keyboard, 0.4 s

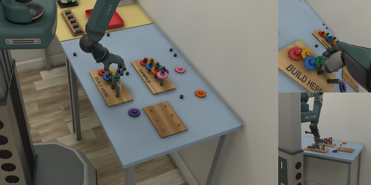R -54 1034 1249, 2 100 -3, 89 0 46, 16, tips 17 33 123, 24 64 125, 7 65 124. Base. Camera 1096, 4 67 74, 100 -6 0

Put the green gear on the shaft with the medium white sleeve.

> r5 w1 z7 thumb -2 -4 0 index 0 5 0 middle 0 5 0
